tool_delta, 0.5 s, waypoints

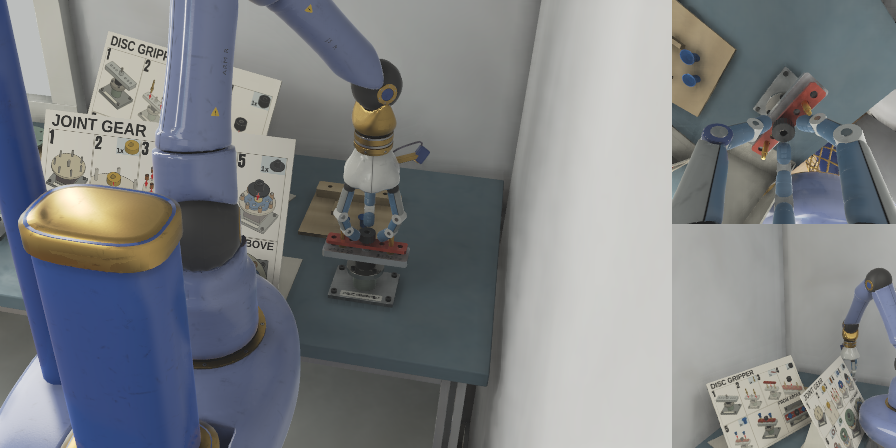R 69 737 1071, 0 100 0, -5 0 -100, 33, tips 0 -25 147, 21 12 146, -21 12 147. Base. Camera 860, 1 56 83, 100 -2 0

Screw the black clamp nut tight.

R500500505500500500493t500505500i497498500m504498500 B500500500
